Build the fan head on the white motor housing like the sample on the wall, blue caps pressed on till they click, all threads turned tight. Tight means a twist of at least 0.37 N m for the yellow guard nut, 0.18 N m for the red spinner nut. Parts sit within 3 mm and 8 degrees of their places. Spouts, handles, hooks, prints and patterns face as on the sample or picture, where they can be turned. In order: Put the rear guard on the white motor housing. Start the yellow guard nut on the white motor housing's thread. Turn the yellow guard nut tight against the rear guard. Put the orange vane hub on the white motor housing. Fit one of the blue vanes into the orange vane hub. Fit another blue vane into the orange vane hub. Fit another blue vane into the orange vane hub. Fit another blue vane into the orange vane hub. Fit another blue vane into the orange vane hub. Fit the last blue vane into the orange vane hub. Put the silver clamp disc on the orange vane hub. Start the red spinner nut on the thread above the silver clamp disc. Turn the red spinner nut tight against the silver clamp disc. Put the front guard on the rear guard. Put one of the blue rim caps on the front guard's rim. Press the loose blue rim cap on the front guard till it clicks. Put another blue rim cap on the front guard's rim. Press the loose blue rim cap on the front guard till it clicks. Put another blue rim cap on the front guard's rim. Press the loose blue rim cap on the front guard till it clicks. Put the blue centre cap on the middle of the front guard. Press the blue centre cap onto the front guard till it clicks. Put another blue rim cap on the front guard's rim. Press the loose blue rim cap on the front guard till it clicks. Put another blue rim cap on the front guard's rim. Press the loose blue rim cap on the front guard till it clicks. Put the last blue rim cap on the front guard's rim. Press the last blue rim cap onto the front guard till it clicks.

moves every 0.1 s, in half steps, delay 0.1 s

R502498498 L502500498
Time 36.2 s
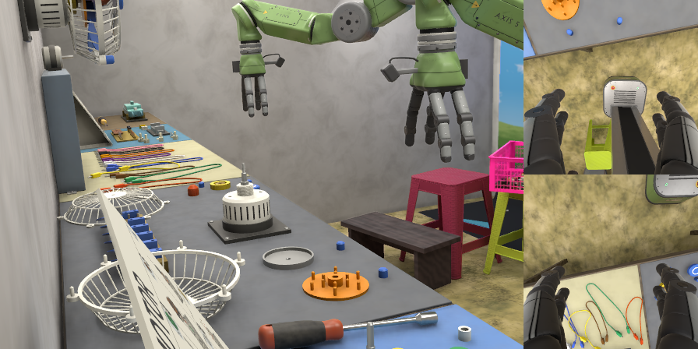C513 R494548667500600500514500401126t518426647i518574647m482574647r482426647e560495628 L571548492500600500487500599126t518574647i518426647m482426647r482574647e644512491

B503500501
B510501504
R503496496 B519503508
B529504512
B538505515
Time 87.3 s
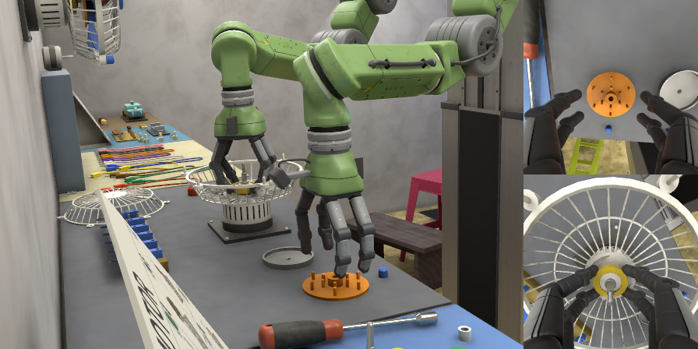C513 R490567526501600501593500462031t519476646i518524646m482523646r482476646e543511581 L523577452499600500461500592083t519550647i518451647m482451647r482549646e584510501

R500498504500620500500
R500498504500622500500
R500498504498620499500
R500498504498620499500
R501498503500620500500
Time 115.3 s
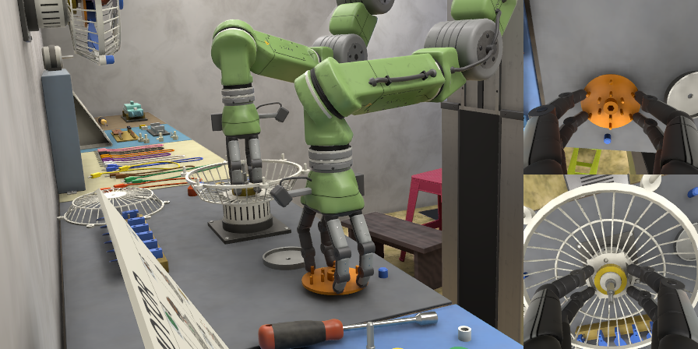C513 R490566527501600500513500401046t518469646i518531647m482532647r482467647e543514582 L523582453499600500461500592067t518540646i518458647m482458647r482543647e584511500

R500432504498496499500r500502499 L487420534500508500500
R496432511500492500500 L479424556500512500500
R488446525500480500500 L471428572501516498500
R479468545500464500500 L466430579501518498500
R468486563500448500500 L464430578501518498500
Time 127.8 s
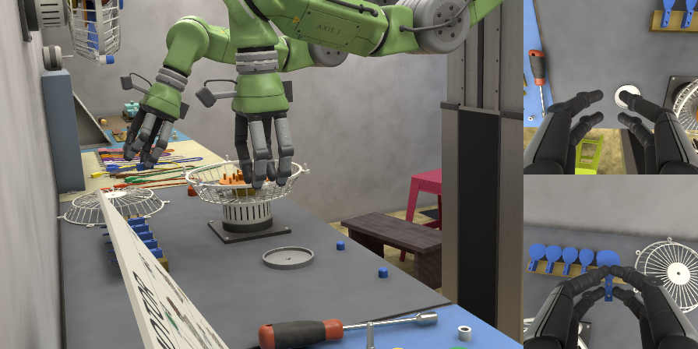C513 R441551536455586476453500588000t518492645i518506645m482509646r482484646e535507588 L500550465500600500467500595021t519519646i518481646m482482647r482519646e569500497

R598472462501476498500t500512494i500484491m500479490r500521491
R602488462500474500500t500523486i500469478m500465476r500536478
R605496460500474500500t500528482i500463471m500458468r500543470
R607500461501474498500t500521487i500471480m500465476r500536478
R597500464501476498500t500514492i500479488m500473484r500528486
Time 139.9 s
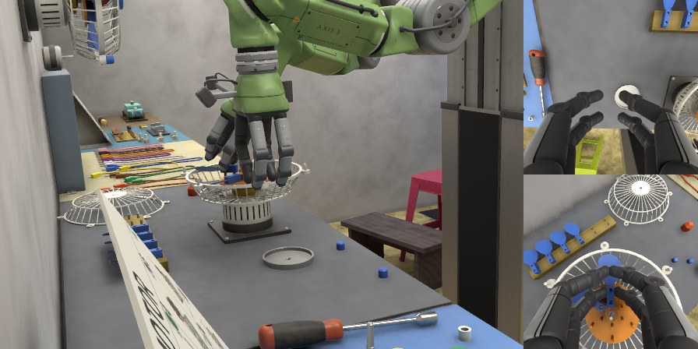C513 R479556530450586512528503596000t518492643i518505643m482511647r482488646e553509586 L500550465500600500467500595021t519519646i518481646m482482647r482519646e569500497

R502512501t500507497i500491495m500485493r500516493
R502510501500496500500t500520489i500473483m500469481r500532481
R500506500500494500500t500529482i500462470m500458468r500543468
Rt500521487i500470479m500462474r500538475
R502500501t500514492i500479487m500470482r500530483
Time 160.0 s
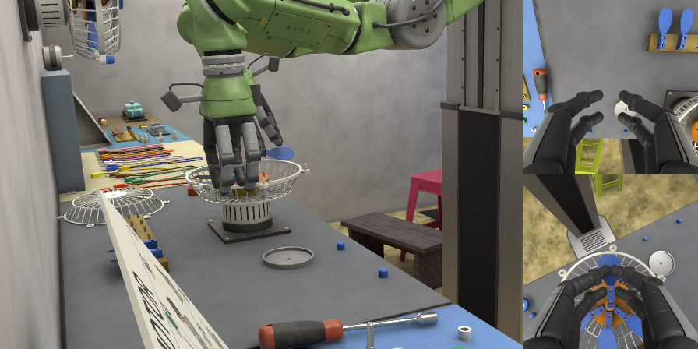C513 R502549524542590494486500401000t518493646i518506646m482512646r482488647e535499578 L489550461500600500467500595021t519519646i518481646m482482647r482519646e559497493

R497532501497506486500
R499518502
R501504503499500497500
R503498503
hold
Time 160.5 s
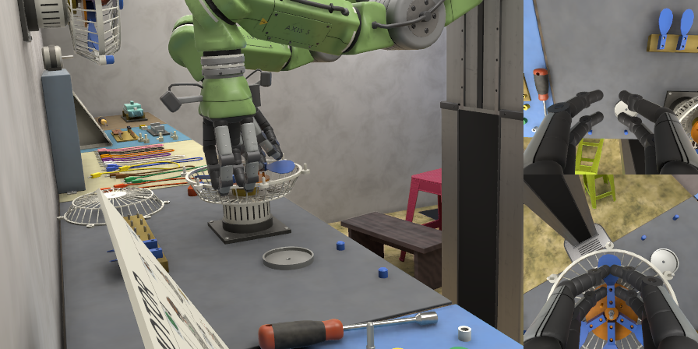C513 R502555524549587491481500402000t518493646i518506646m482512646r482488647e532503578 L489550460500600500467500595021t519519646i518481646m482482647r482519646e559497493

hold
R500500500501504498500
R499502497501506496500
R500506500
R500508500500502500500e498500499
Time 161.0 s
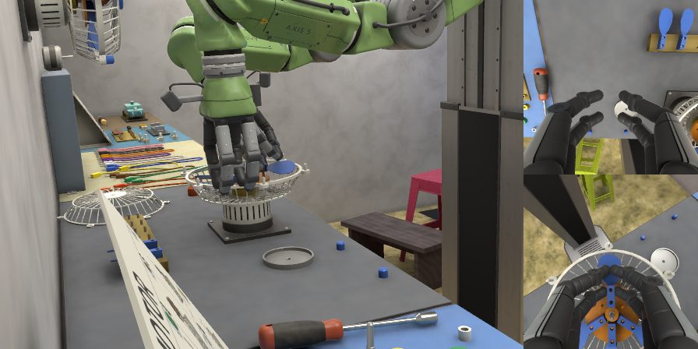C513 R502555524550586490478501402000t518493646i518506646m482512646r482488647e532504578 L489550460500600500467500595021t519519646i518481646m482482647r482519646e559497493

R501510503e498500499
R503510503e498500499
R503510503500496500500
R503508503500494500500
R501504503
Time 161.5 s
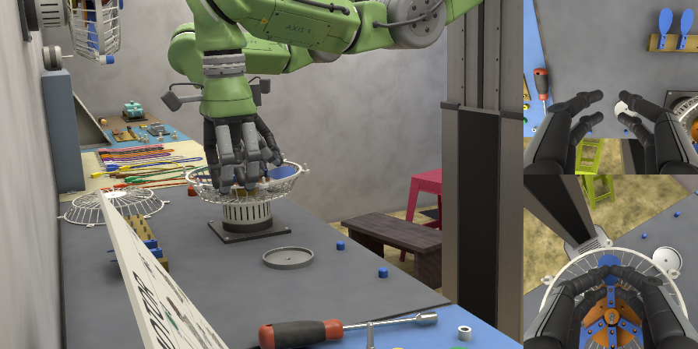C513 R502558524550586491479501402000t518493646i518506646m482512646r482488647e531504578 L489550461500600500467500595021t519519646i518481646m482482647r482519646e559497493

hold
hold
hold
hold
Rt500501499r500506498
Rt500498500i500501500m500498499r500503499
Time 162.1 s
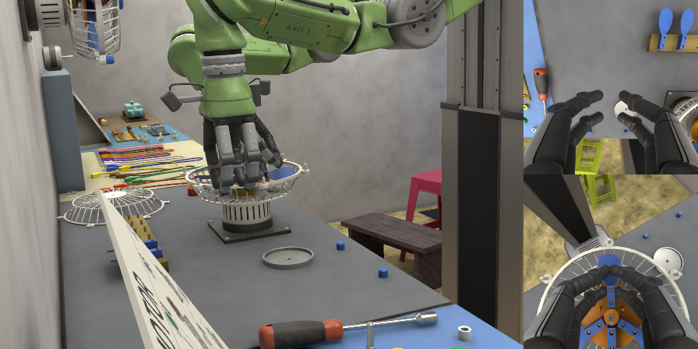C513 R502559524550586491480501402000t518493646i518506646m482512646r482488647e531504577 L489550460500600500467500595021t519519646i518481646m482482647r482519646e559497493

Rt500493501i500507501m500503500r500498500
Rt500491501i500511501m500505500r500495500
Rt500492501m500505500r500495500
hold
Rt500498500i500503500
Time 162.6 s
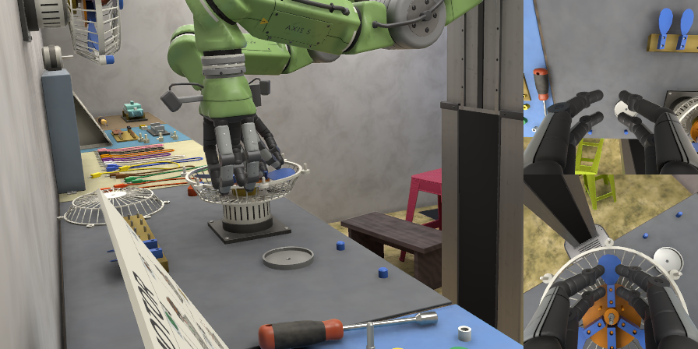C513 R502559524550586491480501402016t518484647i518515647m482516647r482483647e531504577 L489550460500600500467500595021t519519646i518481646m482482647r482519646e559497493

hold
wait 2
R501484503t500497500i500503500m500503500r500497500 L488504508498500506500
R501468503t500492500i500508500m500508500r500492500 L472512517496500511500
R499452508497498501500e499464502 L451524527494500517500
R494446517496494505500e500450506 L437532536492500522500
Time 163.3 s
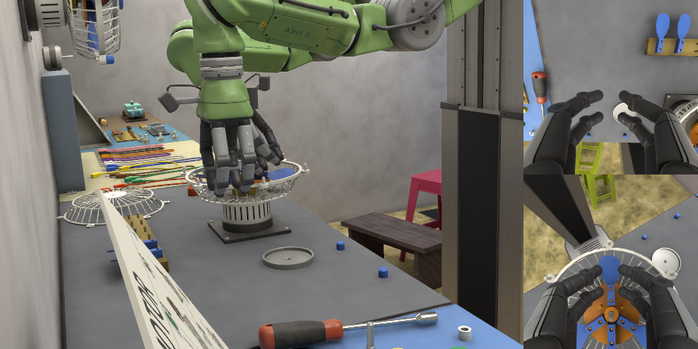C513 R501556524550586491480501402024t518480647i518520647m482520647r482480647e531502577 L486551462497600499467500595021t519519646i518481646m482482647r482519646e559498493

R480456535492488510500e504452517 L424538542489500528500
R469478554490482515500e507470526 L419542544490500533500
R459494570487476518500e509484533 L417542545489500534500
R453498579485474522500 L417542544489500534500
R451500580487472523500 L422540543490500533500
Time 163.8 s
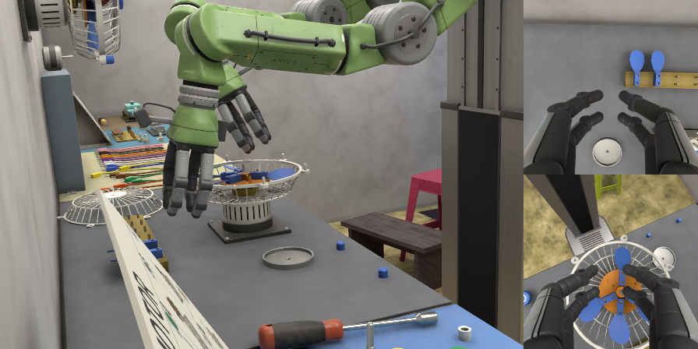C513 R495548534542590490493492401035t518475647i518525647m482526647r482475647e533494583 L466561471474596491467500595021t519519646i518481646m482482647r482519646e557504498

R451500580488470525500 L429536540491500531500
R451502578491470524500 L446526529493502523500
R453500579491472524500 L465516519494502515500
R453502579491470524500 L481508510496500509500
R451508578493470525500 L493506506
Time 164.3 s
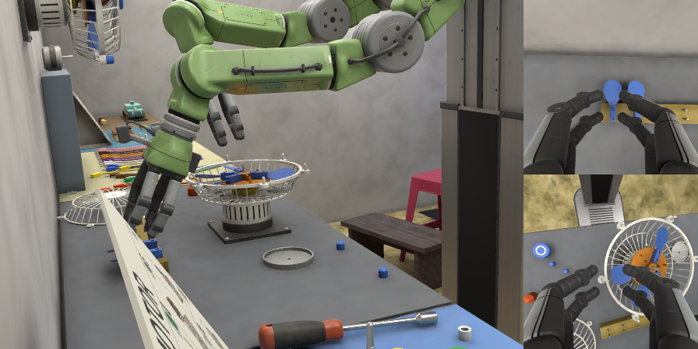C513 R481548554526596488520482404035t518474647i518525647m482526647r482474647e537494592 L449569479455588484468500595021t519519646i518481646m482482647r482519646e554506502

R451518578495470526500 L499502504500500504500
R454528577495470526500
R454544577495470526500
R451556578496470526500
R452564576498470527500
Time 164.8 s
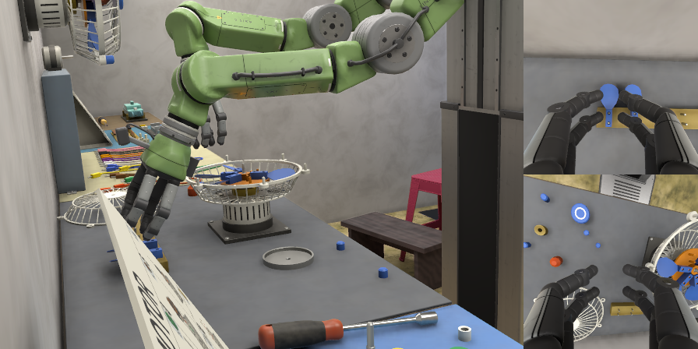C513 R468554574508599485549483415035t518474647i518525647m482526647r482474647e539498598 L448570480453587484468500595021t519519646i518481646m482482647r482519646e554506502

R453566574498470527500
R455566573501472526500
R457562567502474524500 L503498499
R468550550502482518500
R482536530501488513500
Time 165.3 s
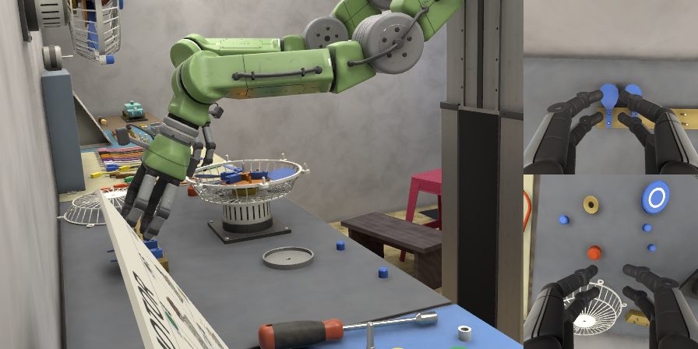C513 R455571593491598484572495431035t518474647i518525647m482526647r482474647e538504603 L448570480453587484468500595021t519519646i518481646m482482647r482519646e554506502

R495520513
hold
hold
hold
hold
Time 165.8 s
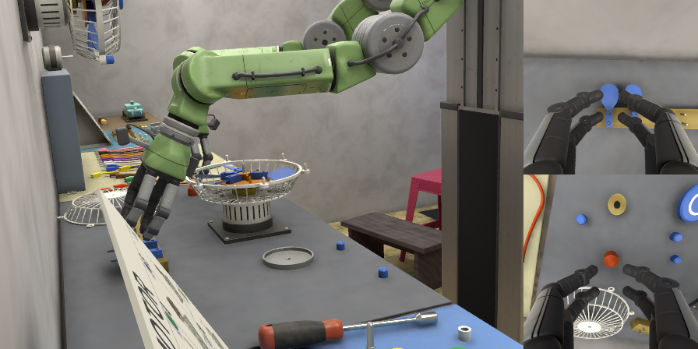C513 R453576597486598484576500434035t518474647i518525647m482526647r482474647e538505604 L448570480453587484468500595021t519519646i518481646m482482647r482519646e554506502

hold
R501498498
L503498499
hold
R503500499
hold
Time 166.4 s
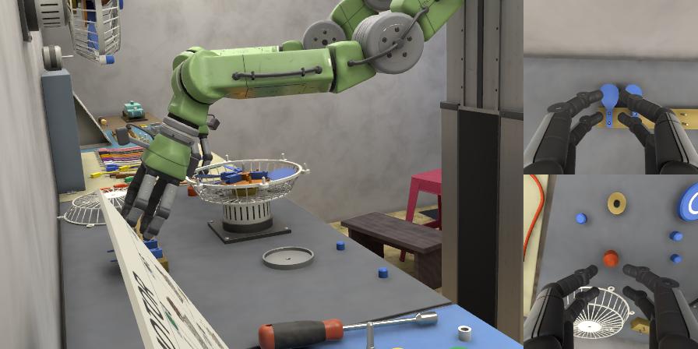C513 R452576597486598484575500434035t518474647i518525647m482526647r482474647e538505604 L448570480453587484468500595021t519519646i518481646m482482647r482519646e554506502

hold
L503520499
L501538496
L503544497
L503534499
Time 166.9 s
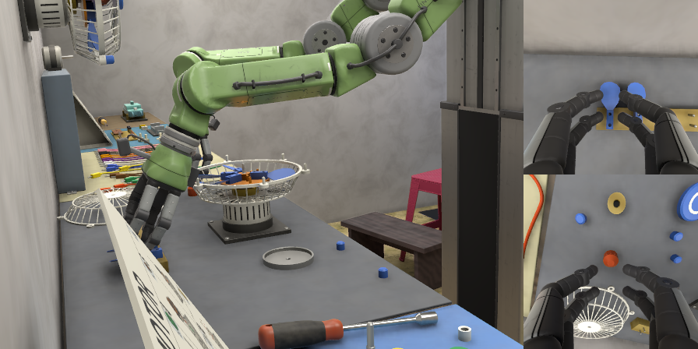C513 R453576597486598484575500434035t518474647i518525647m482526647r482474647e538505604 L448575479453587484468500595021t519519646i518481646m482482647r482519646e553507502

L502520501500502500500
L502506501
hold
Lm500499500
Lt500498500i500502500m500502500r500498500
Lt500496500i500505500m500505500r500495500
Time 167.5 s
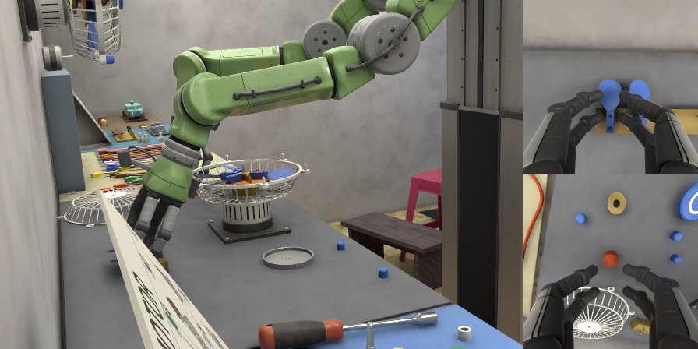C513 R453576597486598484575500434035t518474647i518525647m482526647r482474647e538505604 L448579479453587484469500595021t519519646i518481646m482482646r482519646e552507502

hold
Lt500496500i500505500m500505500r500495500
Lt500496500i500505500m500505500r500495500
Lt500496500i500505500m500505500r500495500
Lt500496500i500505500m500505500r500495500
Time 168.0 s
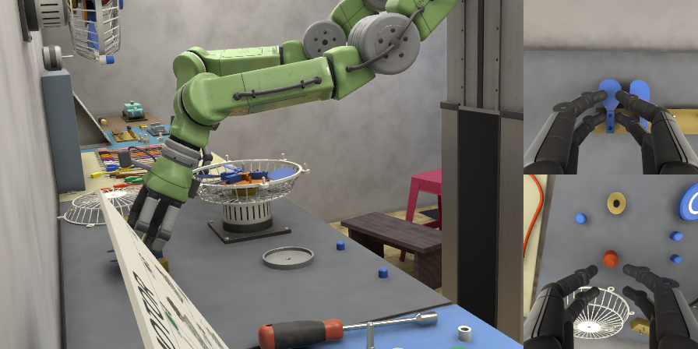C513 R453576597486598484575500434035t518474647i518525647m482526647r482474647e538505604 L448579479453587484468500595009t519513646i518488647m482487647r482513647e552507502

Lt500496500i500505500m500501500r500500499
Lt500496500i500505500m500500499r500500499
Lt500496500i500505500m500500499
Lt500496501
Lt500497499i500506497m500507498r500494498
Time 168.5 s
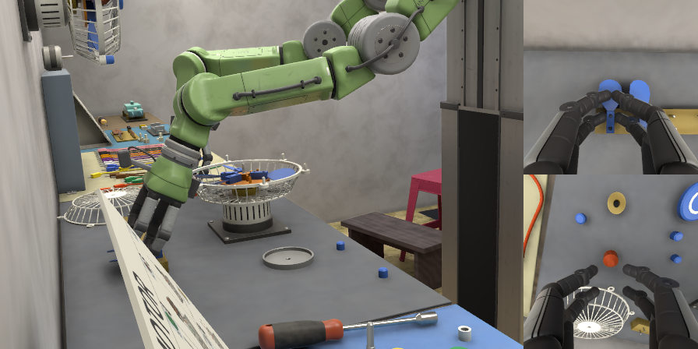C513 R452576597486598484575500434035t518474647i518525647m482526647r482474647e538505604 L448579479453587484469500595000t519508647i518494647m482487646r482513646e552507502

Lt500495497i500510495m500511497r500490497
Lt500498498i500505497m500506498r500495498
hold
Lt500498499
hold
L503498499
L503486499
L504472501499498502500
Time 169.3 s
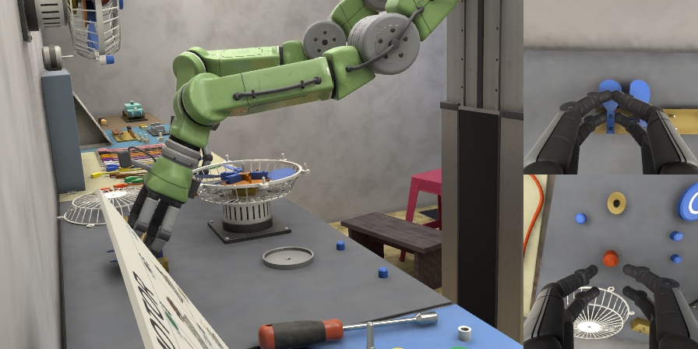C513 R452576597486598484575500434035t518474647i518525647m482526647r482474647e538505604 L448579479453587484469500595000t519507646i518495646m482488646r482512646e552507502

L507454505499494502500t500498499
L515442512500486500500
L530426522500470500500
L543416533500454500500t500498499
L551410541500446500500
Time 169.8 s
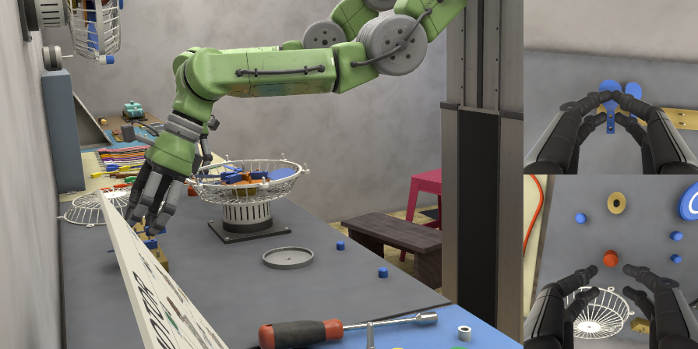C513 R452576597486598484575500434035t518474647i518525647m482526647r482474647e538505604 L451567481454587479459500591000t519508646i518495646m482488646r482513646e557507504

L552412543500444500500
L557430547499438497500
L562450551499432497500
L569472556501428498500
L572488559500426500500
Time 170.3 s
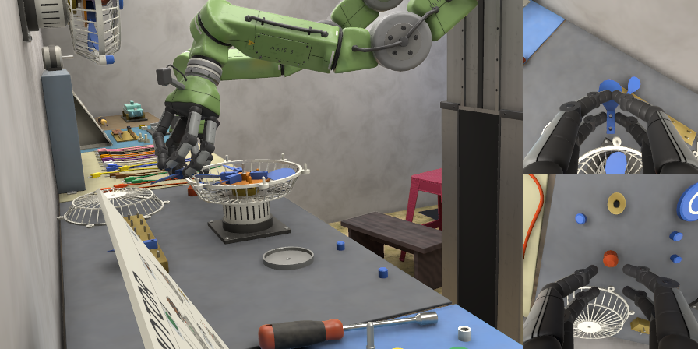C513 R453576597486598484575500434035t518474647i518525647m482526647r482474647e538505604 L465548492470586459419500559000t519508646i518495646m482488646r482513646e560506512

L575496562500424500500
L575498562499424497500
L574498560501426498500
L568502558501430498500
L557518547501442498500
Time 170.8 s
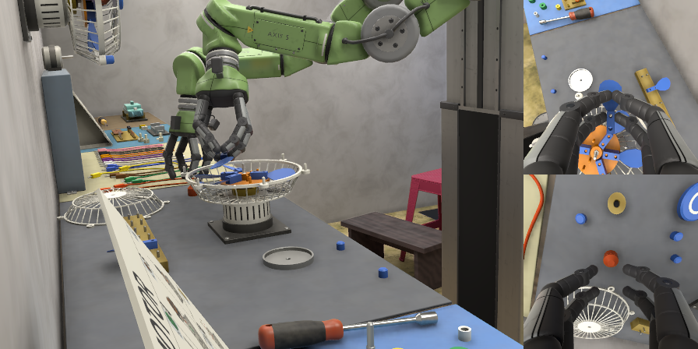C513 R452576597486598484575500434035t518474647i518525647m482526647r482474647e538505604 L484547508500586450400499499000t519508646i518495646m482488646r482513646e559502519

L542534535501456498500
L525542518501476498500e493502506
L511536506
L504522500500498500500
hold
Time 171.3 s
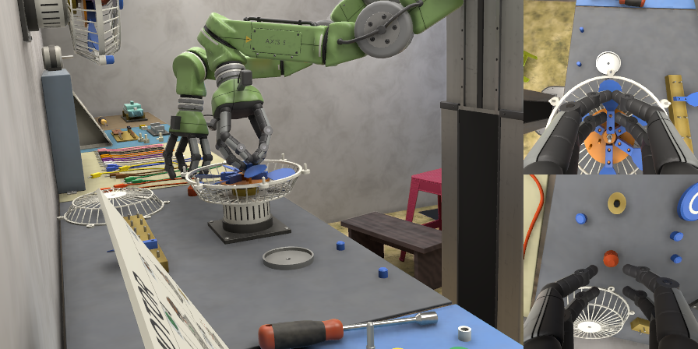C513 R452576597486598484575500434035t518474647i518525647m482526647r482474647e538505604 L494554515516586452405500468000t519508646i518495646m482488646r482513646e557501521

Lt500498499
hold
hold
L503502499499504497500
L501506498497506497500
L503510499
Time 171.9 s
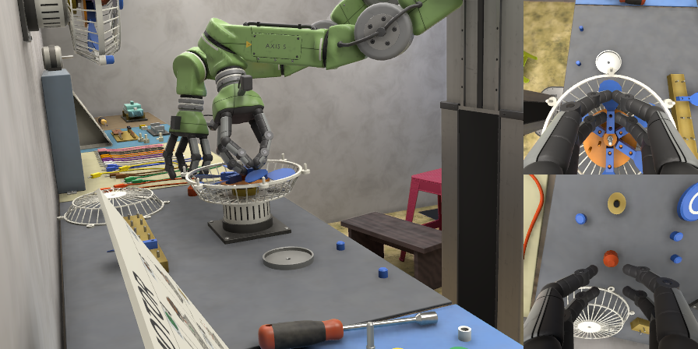C513 R452576597486598484575500434035t518474647i518525647m482526647r482474647e538505604 L494556515517586451405501469000t519508646i518495646m482488646r482513646e557502522

L503512499
L504514500500498500500
L503512499
hold
L503502499
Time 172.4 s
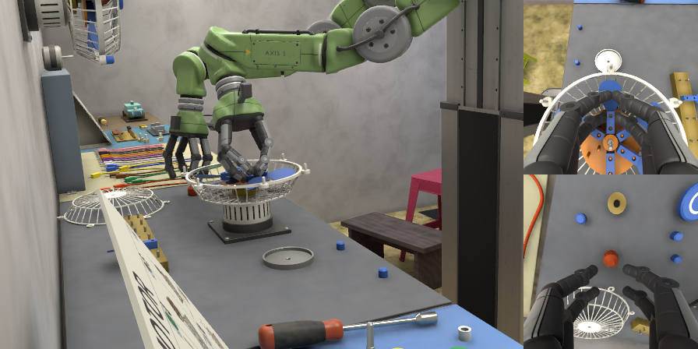C513 R452576597486598484575500434035t518474647i518525647m482526647r482474647e538505604 L494559515517585451405501469000t519508646i518495646m482488646r482512646e556503522

hold
hold
hold
Lt500500499i500501499m500503499r500497499
Lt500505500i500494500m500499500r500501500
Lt500509500i500489500m500495500r500504500
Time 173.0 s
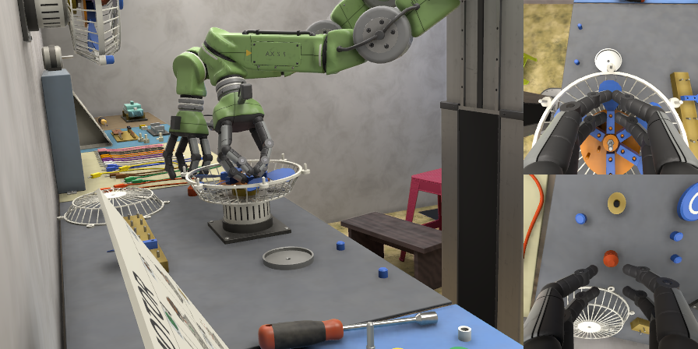C513 R452576597486598484575500434035t518474647i518525647m482526647r482474647e538505604 L494559515517585451405501469000t519508646i518495646m482488646r482513646e557503522

Li500488501m500495501r500505501
Lm500495501
hold
Lm500497500
Lr500502500
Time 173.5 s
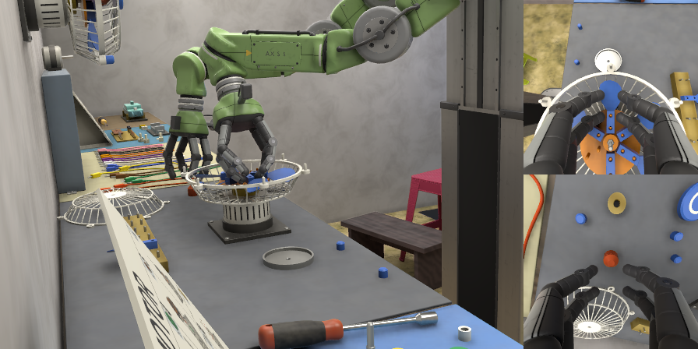C513 R452576597486598484575500434035t518474647i518525647m482526647r482474647e538505604 L494559515517585451405501469018t519517646i518483647m482483647r482516647e557503522

hold
Lm500498500r500503500
hold
L503498499
L503494499t500502501i500499500m500496501r500504501
L503482499
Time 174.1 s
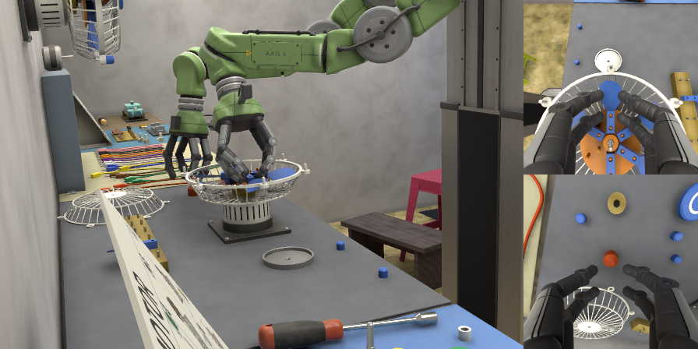C513 R452576597486598484575500434035t518474647i518525647m482526647r482474647e538505604 L494559515517585451405501469019t519517646i518482647m482482646r482518646e557503522

L501464498m500498500r500501500
L497448497503504499500t500501500i500499500m500501500
L488446491505514498500r500498500e495466496
L469460480511530498500r500499500e495480490
L451478471516546497500e495496485
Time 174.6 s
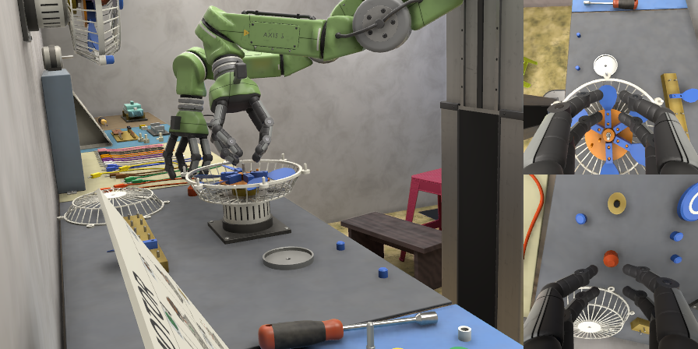C513 R452576597486598484575500434035t518474647i518525647m482526647r482474647e538505604 L492549514515586452403503475022t519519647i518481647m482480647r482520647e556498522

L438492466518558498500e493506480
L432496464517564500500
L431500461514566503500
L433500462511566506500
L435500463506568507500
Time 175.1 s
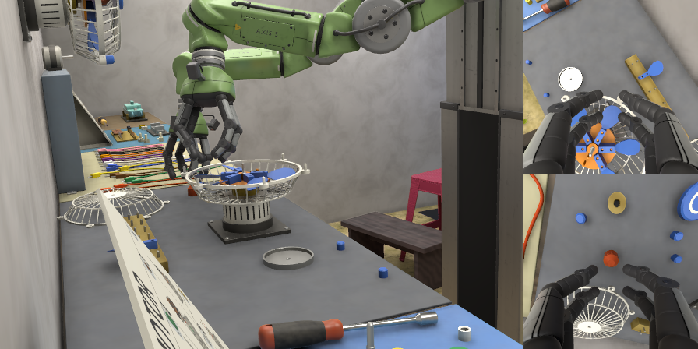C513 R452576597486598484575500434035t518474647i518525647m482526647r482474647e538506604 L474548506493592463404504528022t519519647i518481647m482481647r482519647e555499517

L433502462503568508500
L432510464501568509500
L432526464498566512500
L438550466495562513500
L444568468493556512500
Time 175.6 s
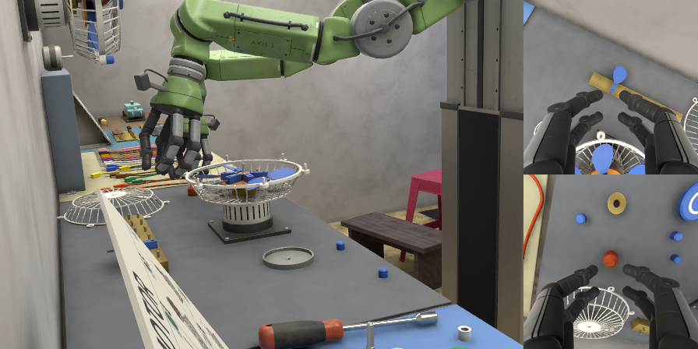C513 R452576597486598484575500434035t518474647i518525647m482526647r482474647e538506604 L456552497469592475435499576022t519519647i518481647m482481647r482519647e553500511

L449578470491552514500
L458574476492542514500
L474560484494528511500
L488538493498516506500
L499520497
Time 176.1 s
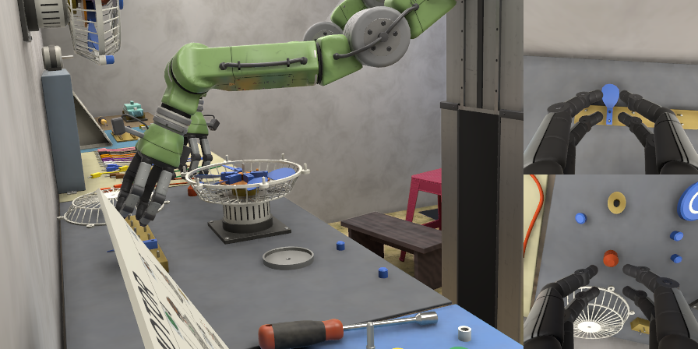C513 R452576597486598484575500434035t518474647i518525647m482526647r482474647e538506604 L444568491454587483466500594022t519519647i518481647m482481647r482519647e550504507

L503504499499502502500
hold
hold
L504520500
L504540500
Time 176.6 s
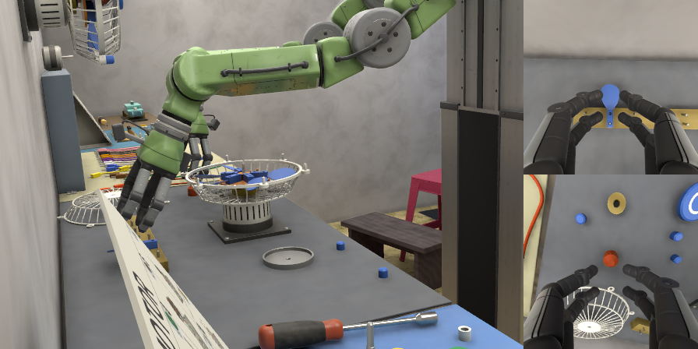C513 R453576597486598484575500434035t518474647i518525647m482526647r482474647e538506604 L444570491453587484468500595022t519519647i518481647m482481647r482519647e550504506

L504546500
L500534500
L503520499
hold
hold
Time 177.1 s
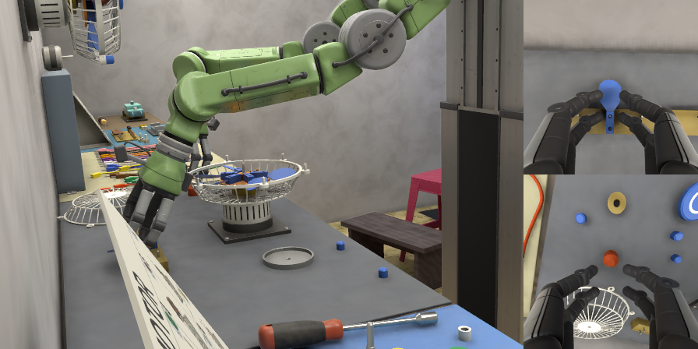C513 R452576597486598484575500434035t518474647i518525647m482526647r482474647e538506604 L444579491453587484468500595022t519519647i518481647m482481647r482519647e548504506

hold
Lt500497500i500503500m500503500r500497500
Lt500494500i500505500m500505500r500495500
Li500505500
Lt500494500i500506500m500506500r500494500
Lt500494500i500506500m500505500r500494500
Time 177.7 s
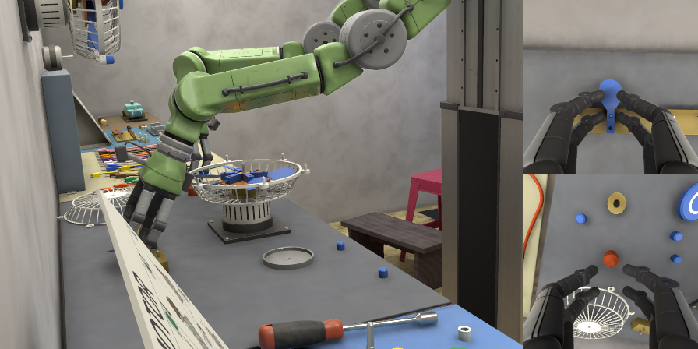C513 R453576597486598484575500434035t518474647i518525647m482526647r482474647e538506604 L444579491453587484468500595014t519514647i518485647m482484647r482516647e548504506

Lt500495500i500506500m500505500r500494500
Lt500495500i500506500m500506500r500494500
Lt500495500i500506500m500501500r500499500
Lt500497498i500505497m500507497r500493497
Lt500488493i500518490m500521489r500479489
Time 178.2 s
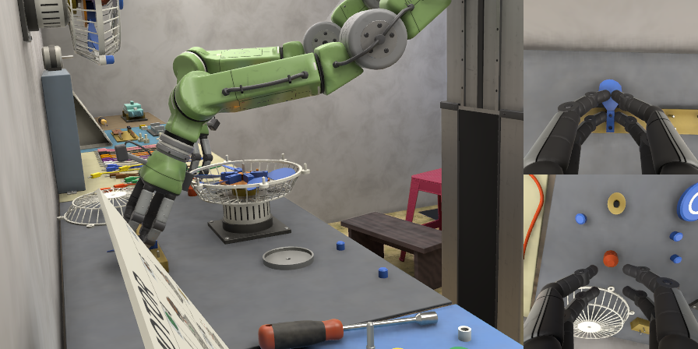C513 R453576597486598484575500434035t518474647i518525647m482526647r482474647e538506604 L444578491453587484468500595000t519507647i518492647m482488648r482513648e548504506

Lt500485491i500523486m500526486r500473486
Lt500492496i500512494m500516493r500484493
Lt500500499i500501499m500506498r500494498
L504498501
L504488501t500500499i500501499m500506498
L503474499t500499500
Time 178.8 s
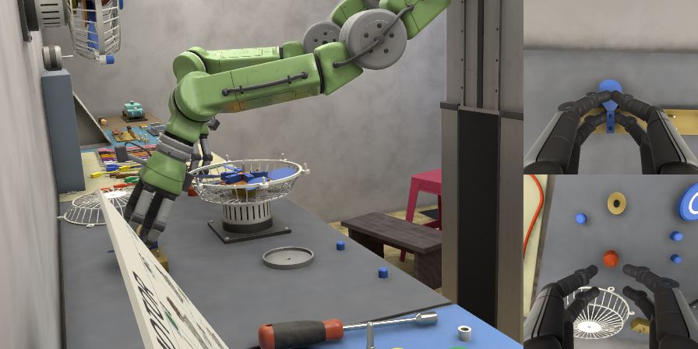C513 R453576597486598484575500434035t518474647i518525647m482526647r482474647e538506604 L444579491453587484468500595000t519507645i518494645m482488647r482512647e549505506

L503454499500496500500
L506440502500490500500
L518428509501468498500
L529420515501446498500
L533418519503432499500t500498499
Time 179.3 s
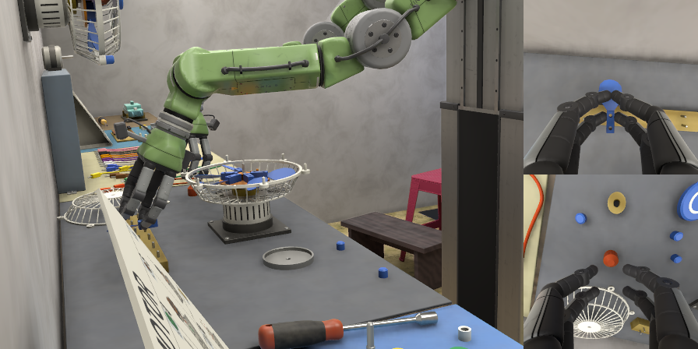C513 R452576597486598484575500434035t518474647i518525647m482526647r482474647e538506604 L446567492455587480459500591000t519507646i518493645m482488647r482512647e551504507

L537424520503428497500i500503499
L537434520504426495500
L540448519504426495500
L540464519503426497500
L541476522503426497500
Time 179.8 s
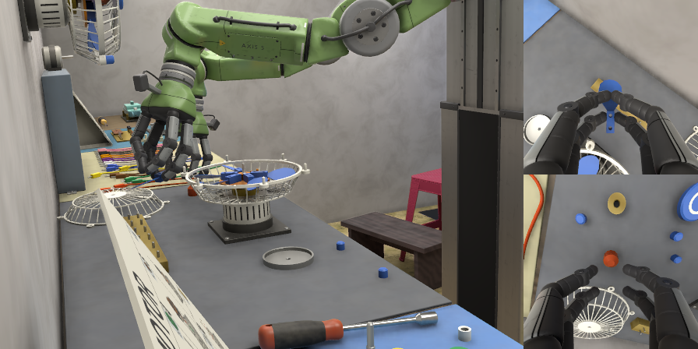C513 R452576597486598484575500434035t518474647i518525647m482526647r482474647e538506604 L455550496476589461414499551000t519507646i518493645m482488647r482512647e548499514

L543484523505426498500
L545492523505428498500
L544496525505428498500
L543496527507428498500
L543494527506428500500
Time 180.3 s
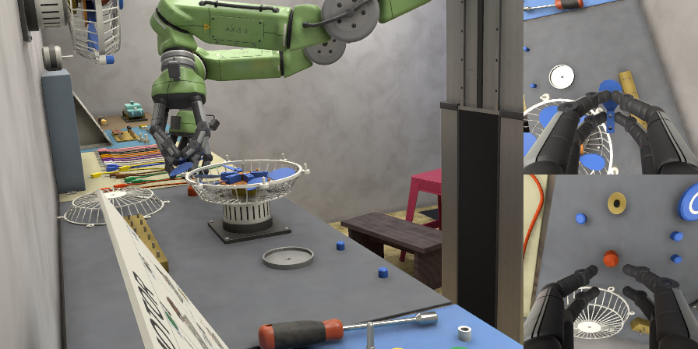C513 R452576597486598484575500434035t518474647i518525647m482526647r482474647e538506604 L466547502504591458401499490000t519507646i518493645m482488647r482512647e541493517

L543496527506428502500
L543498529506428502500
L543496529506428502500
L544496531506428502500e501486492
L543498533506428502500e507482492
